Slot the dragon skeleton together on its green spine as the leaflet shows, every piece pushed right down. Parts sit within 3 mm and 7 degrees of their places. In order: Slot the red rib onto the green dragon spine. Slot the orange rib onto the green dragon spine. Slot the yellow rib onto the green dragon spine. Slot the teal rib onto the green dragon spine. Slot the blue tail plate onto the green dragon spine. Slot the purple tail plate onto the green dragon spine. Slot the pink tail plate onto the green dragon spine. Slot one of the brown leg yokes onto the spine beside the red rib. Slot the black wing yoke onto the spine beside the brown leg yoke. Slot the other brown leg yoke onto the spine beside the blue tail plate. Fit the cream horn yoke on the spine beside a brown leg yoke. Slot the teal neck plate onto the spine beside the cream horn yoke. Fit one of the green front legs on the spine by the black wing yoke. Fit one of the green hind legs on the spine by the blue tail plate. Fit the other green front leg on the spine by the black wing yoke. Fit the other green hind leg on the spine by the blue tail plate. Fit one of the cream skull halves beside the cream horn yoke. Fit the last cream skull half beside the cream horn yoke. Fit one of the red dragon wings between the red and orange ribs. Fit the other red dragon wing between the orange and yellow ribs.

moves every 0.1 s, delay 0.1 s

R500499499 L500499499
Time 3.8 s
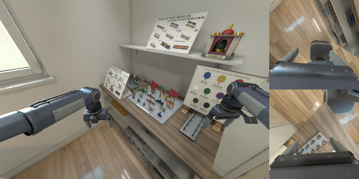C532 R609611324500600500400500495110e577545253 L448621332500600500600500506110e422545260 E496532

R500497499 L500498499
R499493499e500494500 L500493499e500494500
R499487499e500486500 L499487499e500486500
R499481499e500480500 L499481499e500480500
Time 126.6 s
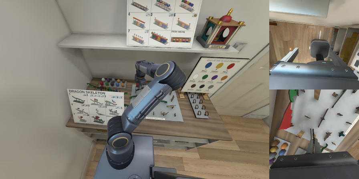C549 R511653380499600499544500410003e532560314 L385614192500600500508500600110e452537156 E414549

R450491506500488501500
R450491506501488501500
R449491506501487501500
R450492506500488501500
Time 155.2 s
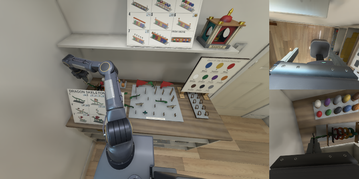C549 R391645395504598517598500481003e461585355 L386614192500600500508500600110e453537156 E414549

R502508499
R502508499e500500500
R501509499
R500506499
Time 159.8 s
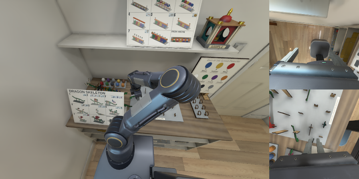C549 R506652350511599501524498403016e531551293 L385614192500600500508500600110e452537156 E414549

R527532476501516497500
R523532478501514497500e499500506
R518528482501512497500e501501509
R513522486502509497500e500502510
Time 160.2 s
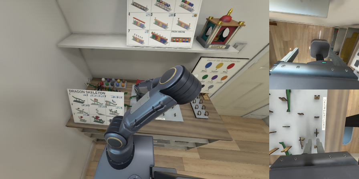C549 R518666340514599499500498400016e531551293 L385614192500600500508500600110e452537156 E414549

R507515492501505498500
R502511497
R501506500
hold
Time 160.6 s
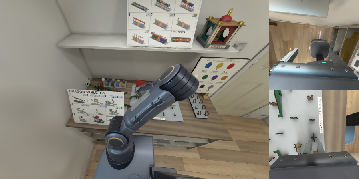C549 R521674336517599498491500400016e532553297 L385614192500600500508500600110e452537156 E414549

hold
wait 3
R499500500
hold
R500500500
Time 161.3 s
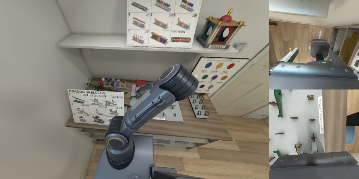C549 R521675336517599498492500400016e532553297 L385614192500600500508500600110e452537156 E414549

hold
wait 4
R500511500
R500521500501501500500
R500517500
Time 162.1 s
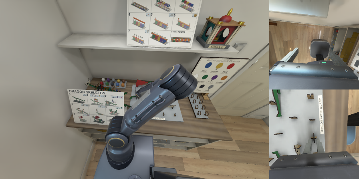C549 R521678337517599498491500400016e533554299 L385614192500600500508500600110e452537156 E414549

R500507500500500499500
R500502499
hold
hold
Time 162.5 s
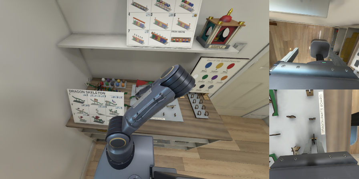C549 R521682336518598499491500400016e535558304 L385614192500600500508500600110e452537156 E414549

R500500500500500500484
hold
hold
R501499500
hold
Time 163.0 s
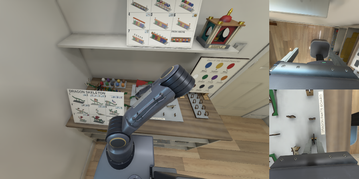C549 R521682336518598499491500400009e535558304 L385614192500600500508500600110e452537156 E414549

hold
hold
hold
R500487500
R499474500500499500500
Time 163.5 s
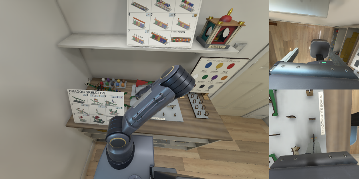C549 R521681336518598498491500400003e535558303 L385614192500600500508500600110e452537156 E414549

R495463503500494501500
R489459508500488502500e488483468
R482462518499484502500
R476469528499483502500
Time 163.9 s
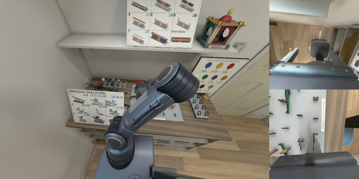C549 R518665339516599500503500400003e529549293 L385614192500600500508500600110e452537156 E414549

R472477536500484502500
R470483539500485501500
R467486539500486501500
R464488536500486501500
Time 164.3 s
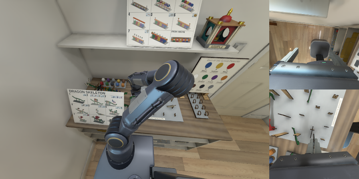C549 R505656355514599503527499404003e528550297 L385614192500600500508500600110e452537156 E414549

R461489531501487501500
R458488527501487501500
R455488524501486500500
R454489521501486500500e483505528
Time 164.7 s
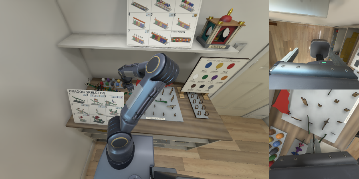C549 R488651368512599506546500411003e523551311 L385614192500600500508500600110e452537156 E414549

R452489518501487500500e483506527
R452489515501487500500
R451489513501487500500
R450489512501487500500
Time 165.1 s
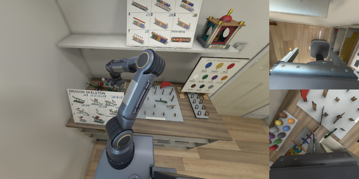C549 R470647376511599509561500420003e514553323 L385614192500600500508500600110e453537156 E414549

R451489511501487500500
R450490510501487500500
R449491510501486500500
R450492510501486500500
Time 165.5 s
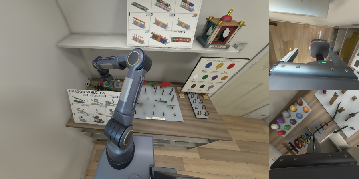C549 R448642381510599512575500434003e504558335 L385614192500600500508500600110e453537156 E414549

R450494509501486500500
R449496510502486500500
R448498510502485500500
R451500510501485500500
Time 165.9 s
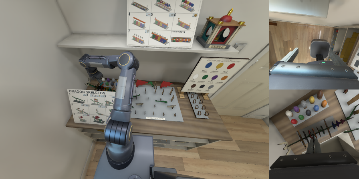C549 R423640387508598516589501454003e492567346 L385614192500600500508500600110e453537156 E414549

R453504510500484500500
R458507510501485500500
R468508508501488500500
R477508505501491500500
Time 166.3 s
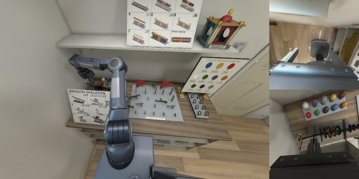C549 R403643391505598517597500475003e476578354 L386614192500600500508500600110e453537156 E414549

R488508503501495501500
R496508500500498501500
R501504499
hold
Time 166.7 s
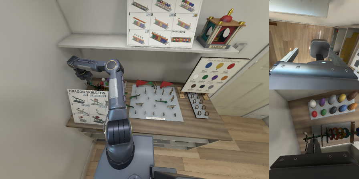C549 R398646393503598518598500481003e470583356 L386614192500600500508500600110e453537156 E414549

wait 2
R501499499
hold
R502499498
hold
R501498499
hold
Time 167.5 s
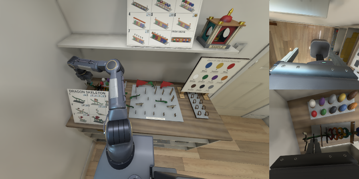C549 R399647393503598517598500481003e471583356 L386614192500600500508500600110e453537156 E414549

hold
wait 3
R501501499
R501503499
R501506499
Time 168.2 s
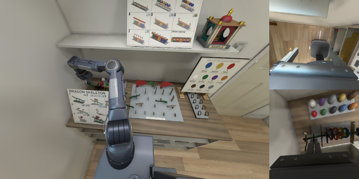C549 R399647393503598517598500481003e470583356 L386614192500600500508500600110e453537156 E414549

R501508499
R501509499
R501508499
R501507499
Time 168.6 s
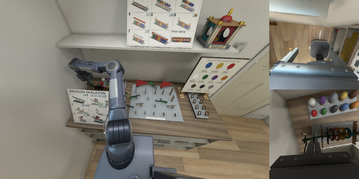C549 R399651393503598517598500481003e471585356 L386614192500600500508500600110e453537156 E414549

R501507499
R501506499
R501504499
R501502499
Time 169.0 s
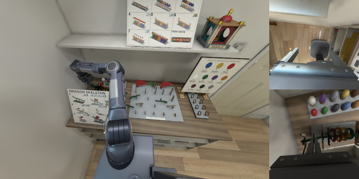C549 R399654393503598517598500481003e471586357 L386614192500600500508500600110e453537156 E414549

hold
R501501499
hold
R501501499500499500510
hold
R501500499500500500500
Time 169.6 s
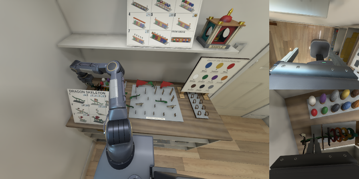C549 R399654393503598518598500481003e470586357 L386614192500600500508500600110e453537156 E414549

hold
hold
hold
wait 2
R500487499
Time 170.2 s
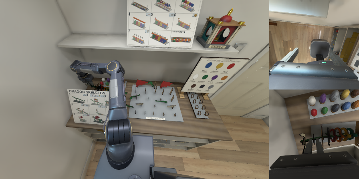C549 R399654393503598518598500481013e471586357 L385614192500600500508500600110e453537156 E414549

R502476499500501500500
R512471497500506501500
R525474495499512502500
R538480493498515502500
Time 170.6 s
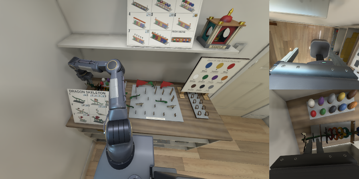C549 R401647392503598518597501478013e473582356 L386614192500600500508500600110e453537156 E414549

R548487491498517502505e538474486
R553494490498517502500e541473482
R553498490498516501500
R554501490498515501500
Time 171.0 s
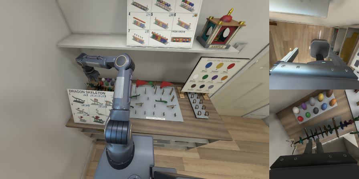C549 R420641389504599514589503455013e488571349 L386614192500600500508500600110e453537156 E414549

R554504489498514501500
R554506489498514501500
R554507490498514501500
R554507490498513501500
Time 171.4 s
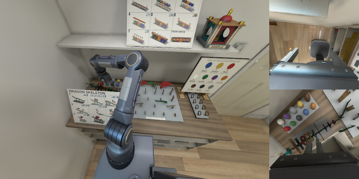C549 R443643385505599511577503436013e504562339 L385614192500600500508500600110e453537156 E414549

R553508490498512501500
R553510489498512500500
R553511489498513500500
R554511490498513500500
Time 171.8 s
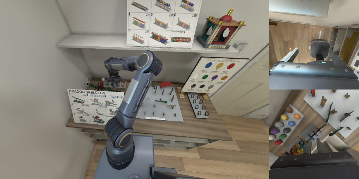C549 R465647380505600507563502423018e515557328 L385614192500600500508500600110e452537156 E414549

R552511490499512500500
R552511490499512500500
R553511490499512500500
R552512490499512500500
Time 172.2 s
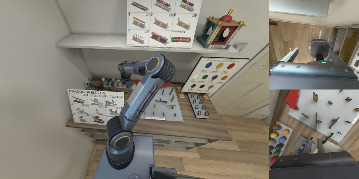C549 R485651377506600504549501413018e525556317 L385614192500600500508500600110e452537156 E414549

R553513490498512500500
R553513490498512500500
R551512491499512499500
R552513491500513499500
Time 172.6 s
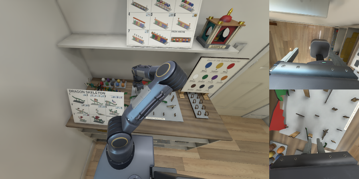C549 R508657373505600501533499406018e533559310 L385614192500600500508500600110e452537156 E414549

R551513491500513500500
R551513491499513500500
R551514492499513499500
R550515493500513499500
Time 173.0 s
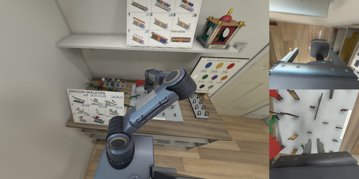C549 R534664368505600499511498401018e541563304 L385614192500600500508500600110e452537156 E414549

R549515493501514499500
R547516493501514499500
R545516495501513500500
R535514497501511500500
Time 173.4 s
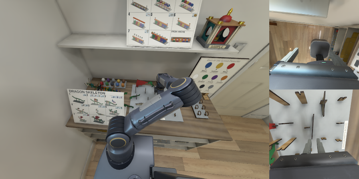C549 R553670365506600498493498400018e547570300 L385614192500600500508500600110e452537156 E414549

R527513498501510500500
R514510499
R504508500501502499500
R500504500
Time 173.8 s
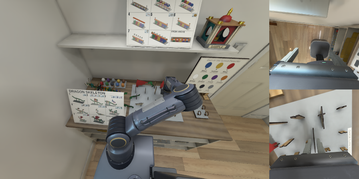C549 R567677364505600498477499403018e551577300 L385614192500600500508500600110e452537156 E414549

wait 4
R499500500
hold
R499499500
hold
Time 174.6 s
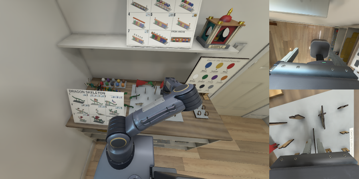C549 R567678364506600499476500403018e551577300 L385614192500600500508500600110e452537156 E414549

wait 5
R500506499
R500513499500500501500
R500516499
R500515499
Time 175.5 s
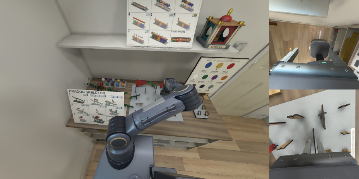C549 R567680364506600499476500403018e552579301 L385614192500600500508500600110e452537156 E414549

R500510499
R500505499
R500502500
hold
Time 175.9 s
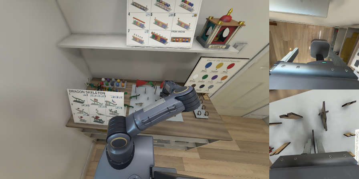C549 R567686364505600499476500403018e553582302 L385614192500600500508500600110e452537156 E414549

hold
R499499499500499500482
hold
hold
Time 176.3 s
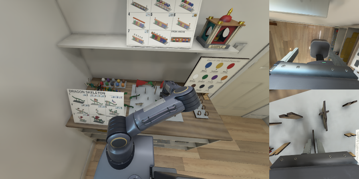C549 R567686364505600499477500403018e553582302 L385614192500600500508500600110e452537156 E414549

R500499500
hold
hold
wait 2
R498487498500500499500 L503500508502497499460
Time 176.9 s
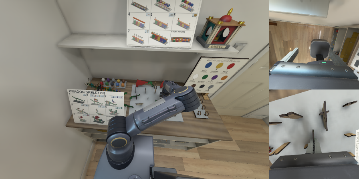C549 R567686364505600499477500403003e553582302 L385614192500600500508500600110e452537156 E414549

R495475496499499499500 L506500519503493497460
R486466491499496500500 L509502532505490494460
R475464487498493501500 L512504541506487492500
R467466483498492501500 L514505545507486491460
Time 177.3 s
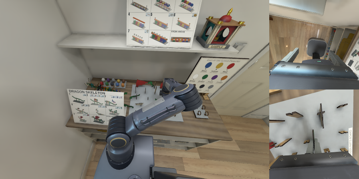C549 R564677362506600498480499402003e550575299 L388614200504600504499496600100e450537158 E414549

R462470482499491501500 L514505547507486491460
R460474481499490501500 L513505548506487490460
R458478481499490501500 L513505548506488489460
R455480480499490502500 L514505550506487489474
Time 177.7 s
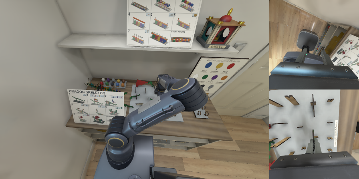C549 R551665356506600497491497400003e542561292 L394616218515598514479489597052e443538164 E414549

R455482480499491502500 L513504549506487489500
R454483480500490501500 L513504549506488488500
R455485481500490501500 L512504548506489487500
R454486480500491502500 L513504549505489487500
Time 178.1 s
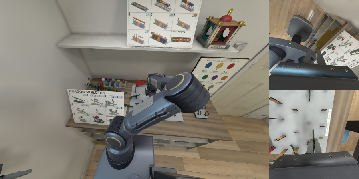C549 R529655347505600497508496400003e533551285 L400619243529592527457487589018e435541173 E414549

R454487480500491502500 L513504550505488487500
R453488480500490501500 L512504550505488487500
R453488481500490501500 L511504549505489487500
R454488481500491501500 L510505546504490488500
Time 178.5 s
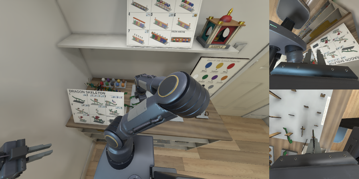C549 R509650338505600497523496403003e526546279 L406621265541582539440492579018e427545183 E414549

R453488480500490502500 L509504543504490488500
R454489481500490502500 L506503534504492491500
R453489480500490502500 L505503527504494493500
R453489480500491501500 L504503517503496496500
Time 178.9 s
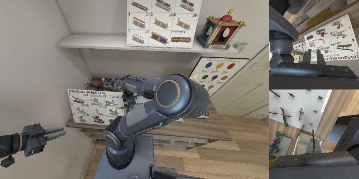C549 R491646331504600498535497406003e525545277 L410623281548573548429499571018e421551193 E414549

R452489480500491501500 L504504508
R452489480500490502500
R453489480500490502500
R453488481501491502500
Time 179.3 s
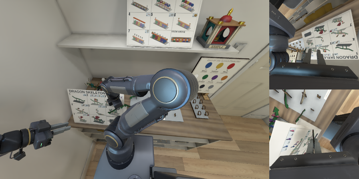C549 R468641322504600499550497414003e522544285 L411624288549569553426501567018e419553196 E414549

R452488480501491502500
R452489480500490502500
R452489480500490501500
R455489482500491501500
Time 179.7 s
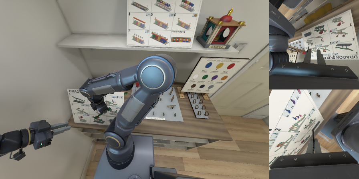C549 R448637314504600500562498422003e512540296 L411624288549569553426501567018e419552195 E414549

R459489483500492502500
R466491486500494502500
R475493488500495501500
R483495491500496501500
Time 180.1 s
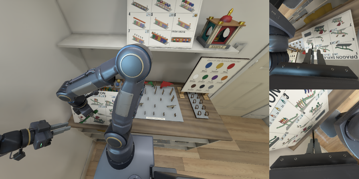C549 R431633307503600501571498430003e498538304 L411624288549569553426501567018e420552195 E414549

R490496495
hold
R499499499
hold
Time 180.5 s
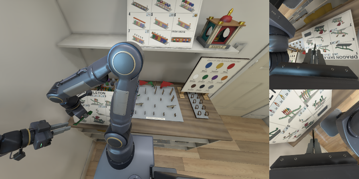C549 R425632305502600501573499432003e494537305 L411624288549569553426501567018e420552195 E414549

hold
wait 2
R502499499 L502499499
L502499498
R502499498
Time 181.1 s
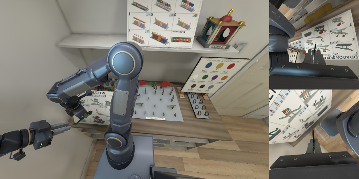C549 R425632305502600501573499432003e494537305 L411624288549569553426501567018e420552195 E414549

hold
L501499499
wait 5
L501502501
L501505504501500499500
